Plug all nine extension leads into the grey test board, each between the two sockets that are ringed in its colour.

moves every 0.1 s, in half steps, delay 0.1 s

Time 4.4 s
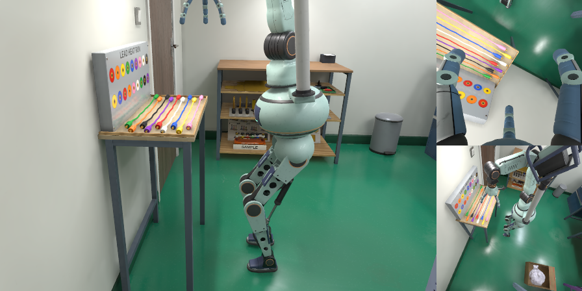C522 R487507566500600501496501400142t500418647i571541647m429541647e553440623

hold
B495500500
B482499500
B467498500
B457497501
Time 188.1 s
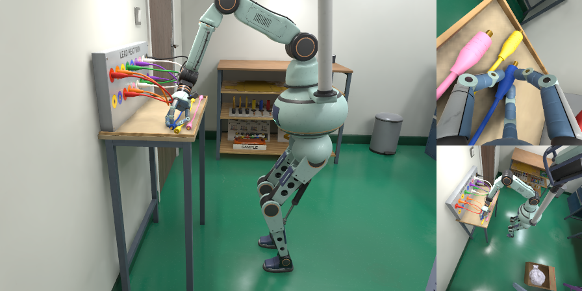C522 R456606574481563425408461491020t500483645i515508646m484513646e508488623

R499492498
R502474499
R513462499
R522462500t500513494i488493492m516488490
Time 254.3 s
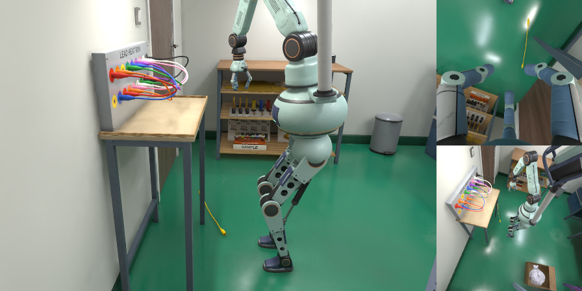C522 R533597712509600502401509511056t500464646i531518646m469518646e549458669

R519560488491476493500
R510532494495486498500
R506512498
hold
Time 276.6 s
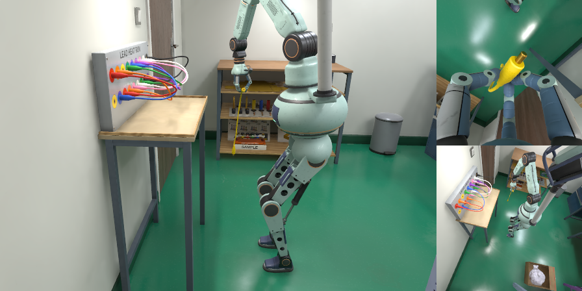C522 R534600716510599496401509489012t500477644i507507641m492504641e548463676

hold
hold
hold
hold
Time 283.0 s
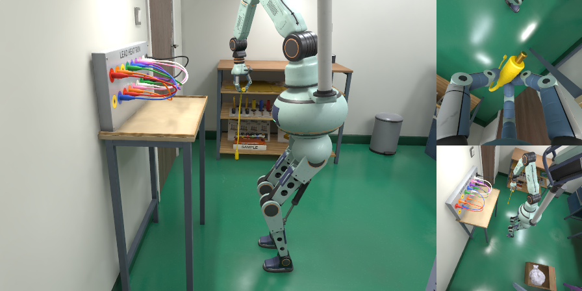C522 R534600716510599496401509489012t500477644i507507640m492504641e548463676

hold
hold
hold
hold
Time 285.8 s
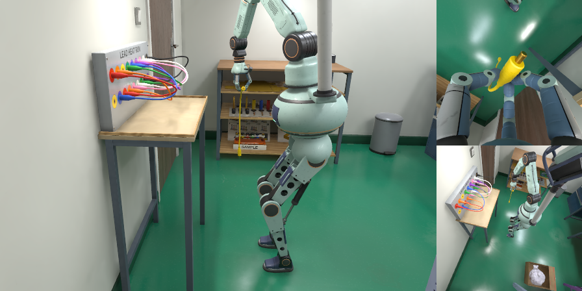C522 R534598716509600496401508489012t500477644i507507640m492504641e549462675

R491446499502502506500
R491438499504504505500
R488426498505504507500
R486416497503504507500
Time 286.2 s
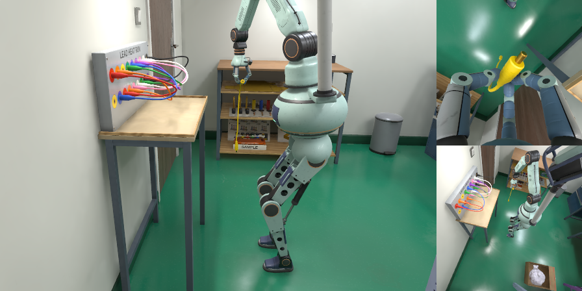C522 R532586716505600498400505492012t500477644i507507640m492504641e553455668

R484404498504506509500
R482396499506506510500
R478386498506506510500
R473376498505506511500
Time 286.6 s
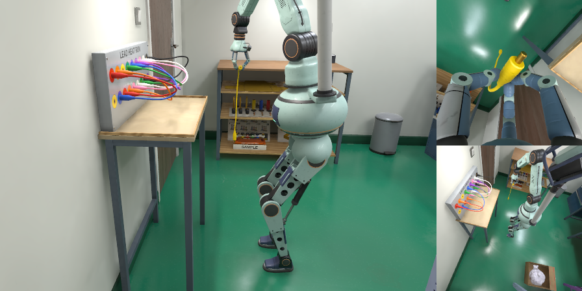C522 R528566715498600502400498496012t500477644i507507640m492504641e562447655

R469376498505506513500
R464378497505506513500
R460380497505504511500
R456380498505504511500
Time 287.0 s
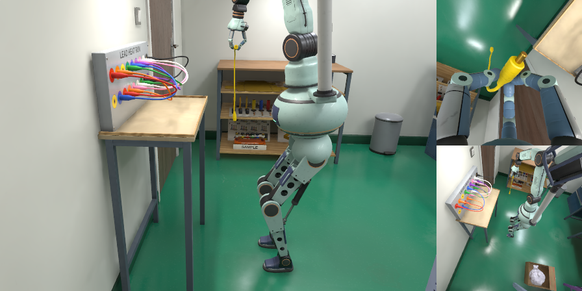C522 R521538715489599507401488500012t500477644i507507640m492504641e570441642

R450380499505504511500
R447384498505502511500
R443388497503502512500
R438392495503502512500
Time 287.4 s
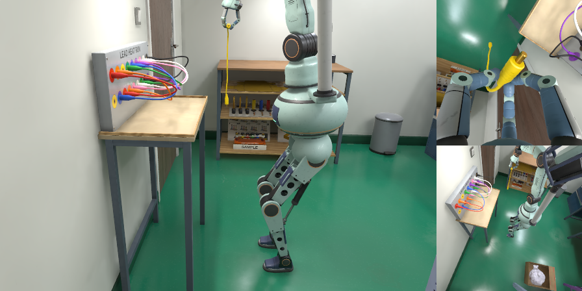C522 R510512715481598511402481502012t500477644i507507640m492504641e573440637

R433400489503502512500
R430410481502502510500
R430418472499500509500
R433430467499500509500
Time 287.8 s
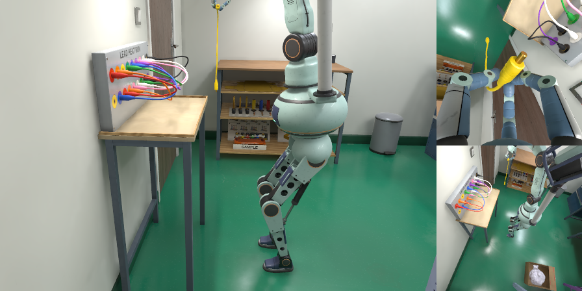C522 R495489712474596513404473504012t500477644i507507640m492504641e570441640

R434442460499500509500
R438456454
R445468449498498505500
R447482444
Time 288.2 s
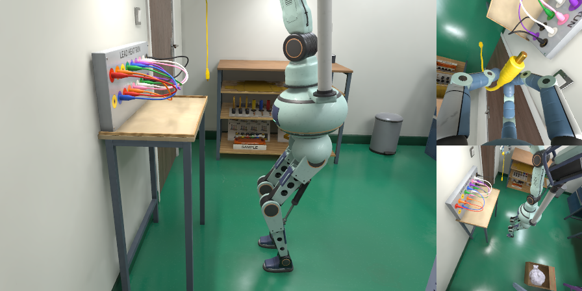C522 R481476704469594512405469504012t500477644i507507640m492504641e564443642

R455496438497498503500
R462510433494498502500
R470520430494498502500
R476528425496498502500
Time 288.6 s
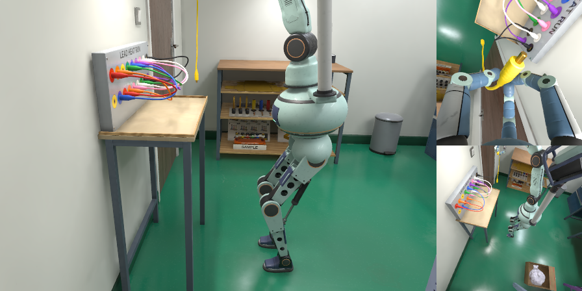C522 R470475690467594509406467504012t500477644i507507640m492504641e561443641

R484534422496498500500
R488538423496498500500
R491538426496498500500
R496538426495498498500
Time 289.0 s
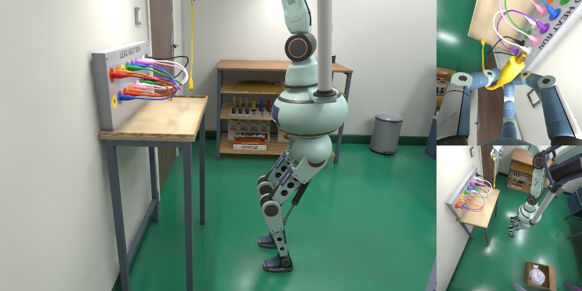C522 R466482673467594506406467504012t500477644i507507640m492504641e565442635

R497538430
R500534437497498499500
R503528443
R502522447497500499500
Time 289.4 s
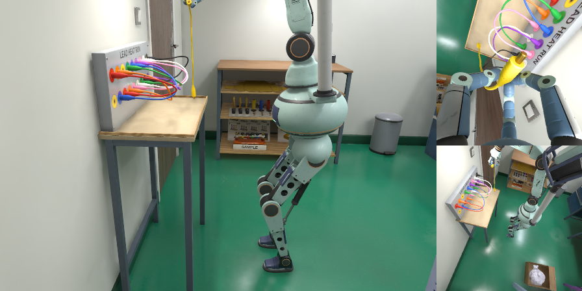C522 R465490658468595504405468503012t500477644i507507640m492504641e569440632

R501518454497500499500
R500514459497498499500
R501510465
R502508469497500499500
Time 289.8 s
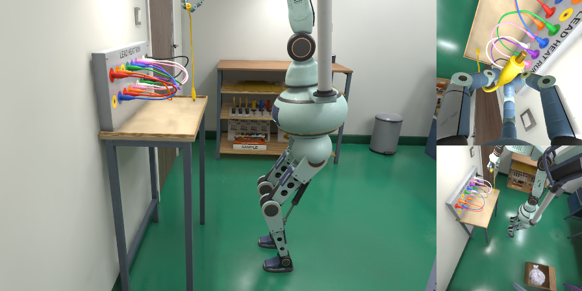C522 R465495647468595502405468503012t500477644i507507640m492504641e571440630

R502506478t500521489i506487499m497491498
R500504485t500518491i507489500m496492499
Rt500520489
Rt500523487
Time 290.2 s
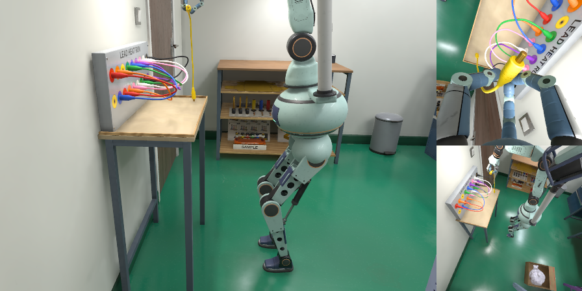C522 R466496642469595501405469504012t500477644i508507641m492504641e572440630

hold
hold
R501506482
R501514461i505487499
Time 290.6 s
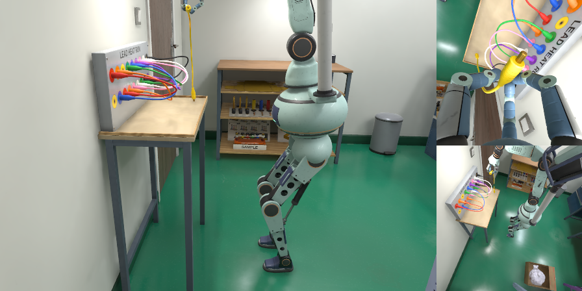C522 R466496642469595501405469504013t500478644i509508641m492505641e572440630

R501524439
R502530426499500498500
R505538416
R503544412498498496500t500524487i502486497m498490498
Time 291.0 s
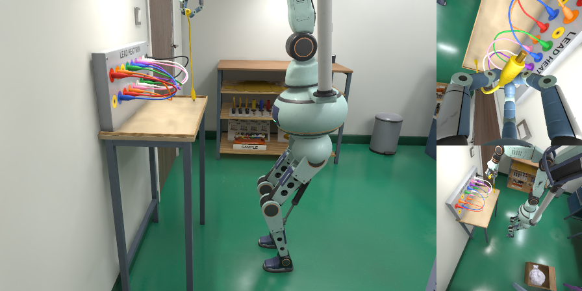C522 R466501630469595501405469504013t500478644i509508642m491506641e572440629

R501552413t500526485i499484495m502488496
R501560413498500496500t500524486i500484496m500489497
R501566418t500523487i499484495m501488496
R500572420499500498500t500525485i496482493m503486494
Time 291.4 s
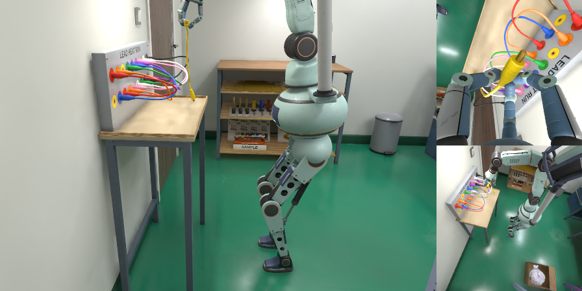C522 R466512610472596501404472504013t500479644i509508642m492506641e569440627

R499576423498500496500t500526484i495481492m505486493
R498580425t500526485i496481492m504486494
R498580432498498496500t500524486
R500586435
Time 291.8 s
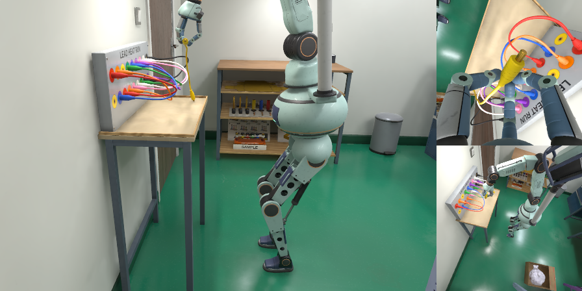C522 R466529593474596501404474504013t500479644i509508642m492506641e561443622

R499588440499500498500
R498590442498500496500i497481493m502486495
R498590447498500496500
R498590453
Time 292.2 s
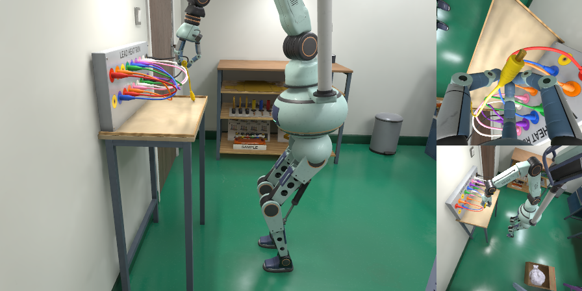C522 R466549580476597501403476503013t500478644i509507642m492506641e550448614

R499590460499500498500
R499588466498500496500
R498586468
R498584473499500498500m501485495
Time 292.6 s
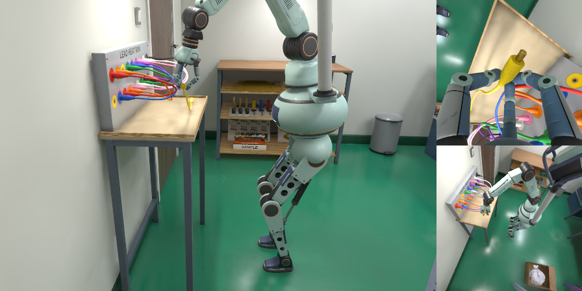C522 R466569570479598501402479504013t500478644i509507642m492506641e540456606

R498582479499498498500
R498576484498498496500
R498568486t500524489i481487485m518489486
R498560490499500498500
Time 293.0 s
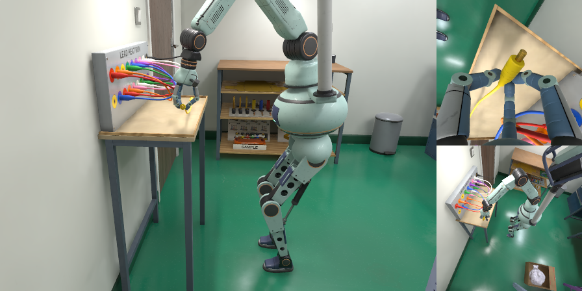C522 R465587565481598501402481503013t500478644i509507642m492505641e531466599

R500554494t500521491i484488488m515490489
R498550496t500515494i491490494m508493494
R499540498500500500500
R500532500t500516493i491490493
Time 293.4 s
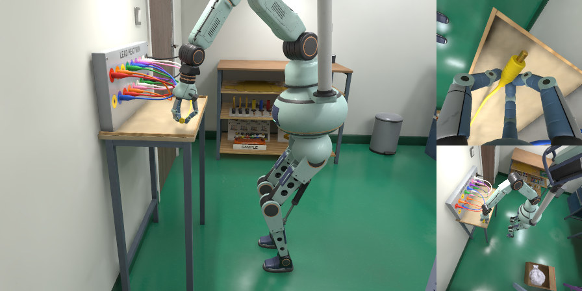C522 R465599564482598500402482503012t500479645i507509641m493507641e525473596

R500526500
R500524500
R500512500
hold
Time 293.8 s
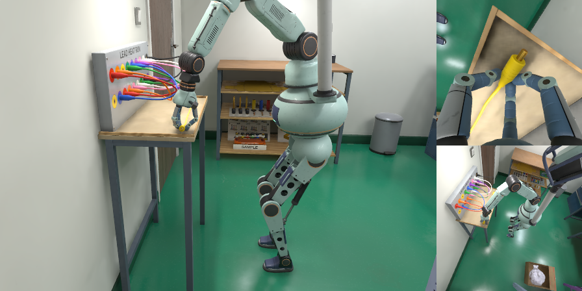C522 R465606564482598501402482503012t500479645i507509642m493507641e523477594

hold
R500502500t500508496i495494496m504496497
R499500498t500499500i500499500m500499500
R499498498t500498500i502501500m498501500
R500494500499498503500t500496500i503502500m497502500
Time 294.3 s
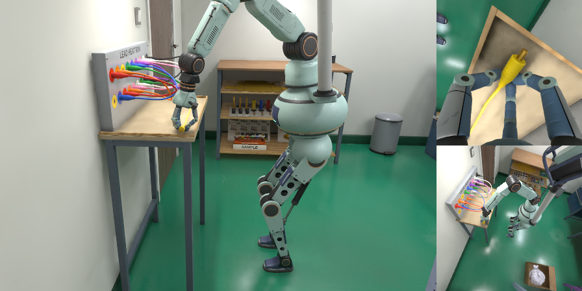C522 R465606564482598501402482503014t500479645i507510642m493507641e523477594

R502480499500496506500t500494500i510504501m490505502
R504464500500492511500t500492500i514504503m486506504
R511460500503484518500t500496501i513503504m487505505
R513466499502476525500t500502501i506500504m493501504
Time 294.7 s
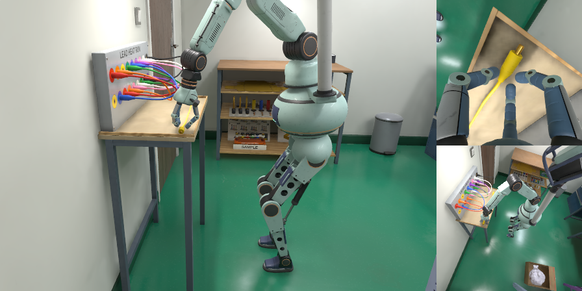C522 R465601563478597500403478500029t500472645i516513643m485511643e526473595

R514478498490474523500t500506499i496495499m505496499
R514488498478474515500t500503501i500498501m500499501
R513496501468478507500t500507498i491494497m509495497
R510500503461482501500t500516494i482489491m518489491
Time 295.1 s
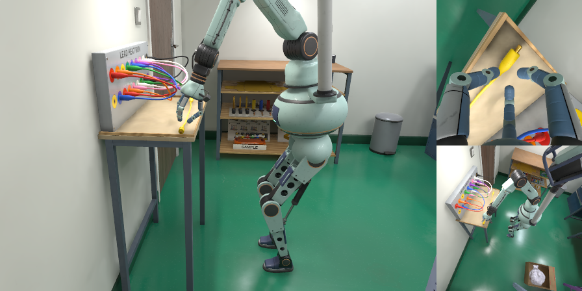C522 R467596563463592488409462485030t500475646i519511645m481511645e531466599

R508504503462482496500t500500501i502502501m497502501
R506506504461480494500i508505503
R507508501462480492500
R505508502462480492500t500496501
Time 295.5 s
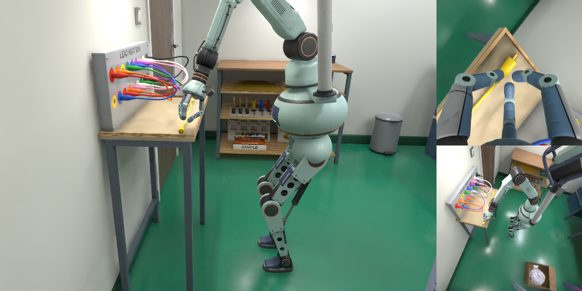C522 R469596562469585457410459484022t500479646i516509645m485509645e527466607

R503508501463478489500m498501501
R503508501465478488500
R503506501470480491500
R502506499478484494500
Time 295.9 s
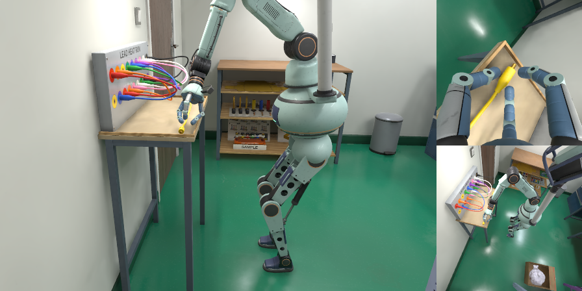C522 R471597562484571432410461481034t500475647i521512646m478513647e518474614

R502504499488492496500
hold
hold
hold
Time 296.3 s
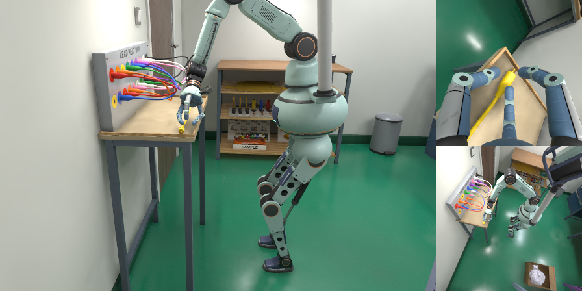C522 R472598562491564424410462478034t500475647i522512646m478513647e514479617

R478508494500502500500
R459518489501504497500
R464524491
R478526494500502500500
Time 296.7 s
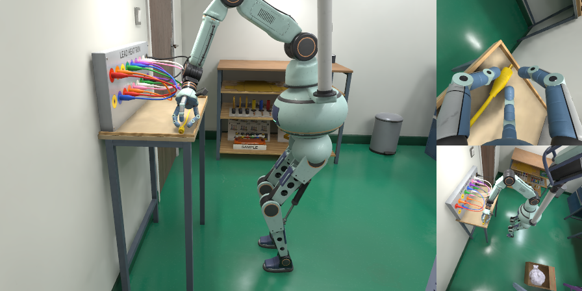C522 R466601560491565424409463480034t500475647i522512646m478513647e512482616

R490526497
R497522499
R498512501
R498508501
